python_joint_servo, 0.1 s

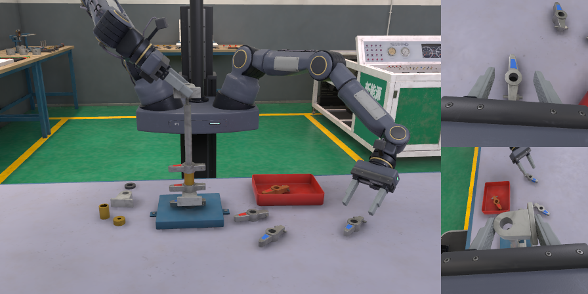R joints 2 44 14 67 22 68 89, 582 -27 360, -2 77 -64, 100 3 0, 60. L joints 35 74 -9 38 49 63 67, 661 419 64, 50 -58 -64, -76 -65 0, 62. Torso joints 498. Base. Camera 1557 -2 548, -94 6 -33, 6 100 0
right.servo_j([0.032, 0.775, 0.243, 1.164, 0.380, 1.189, 1.550])
right.gripper.move(0.060)
left.servo_j([0.611, 1.297, -0.150, 0.655, 0.851, 1.101, 1.177])
left.gripper.move(0.062)
torso.move(0.498)
base.move(0.000, 0.000, 0.000)

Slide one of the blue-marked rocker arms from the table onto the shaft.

right.servo_j([0.035, 0.785, 0.243, 1.160, 0.378, 1.192, 1.540])
right.gripper.move(0.051)
left.servo_j([0.610, 1.313, -0.149, 0.641, 0.851, 1.097, 1.178])
